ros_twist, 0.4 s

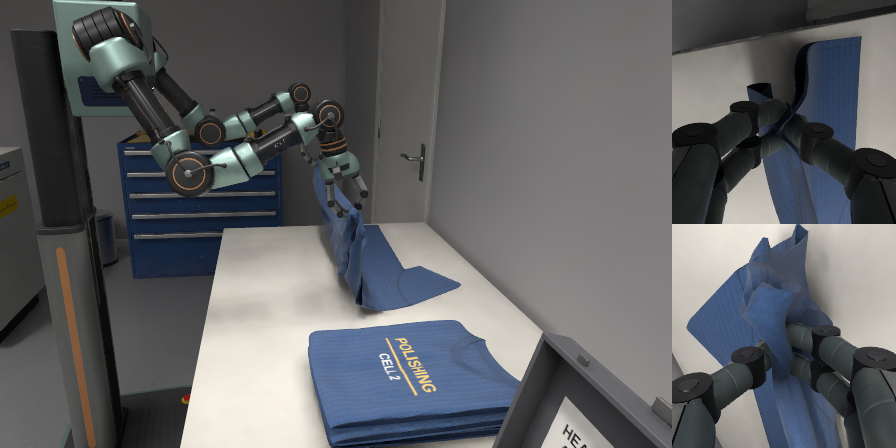R 579 -330 235, 26 -3 -96, -93 25 -26, 0, tips 0 -10 146, 12 7 146, -12 7 147. L 630 244 251, 26 -3 -97, 91 -32 25, 0, tips 0 8 146, 12 -6 146, -12 -5 147. Base. Camera 252 -1380 559, 25 92 -31, 97 -26 2

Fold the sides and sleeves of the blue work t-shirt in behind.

right_twist: {linear: {x: 0.051, y: 0.005, z: 0.041}, angular: {x: 0.00, y: -0.08, z: 0.00}}
right_gripper: {position: 0.000}
right_thumb: {thumb_x: 0.000, thumb_y: 0.000, thumb_z: 0.000}
right_index: {index_x: 0.000, index_y: 0.000, index_z: 0.000}
right_middle: {middle_x: 0.000, middle_y: 0.000, middle_z: 0.000}
left_twist: {linear: {x: 0.045, y: 0.004, z: 0.048}, angular: {x: -0.02, y: -0.07, z: 0.00}}
left_gripper: {position: 0.000}
left_thumb: {thumb_x: 0.000, thumb_y: 0.000, thumb_z: 0.000}
left_index: {index_x: 0.000, index_y: 0.000, index_z: 0.000}
left_middle: {middle_x: 0.000, middle_y: 0.000, middle_z: 0.000}
cmd_vel: {linear: {x: 0.000, y: 0.000}, angular: {z: 0.000}}
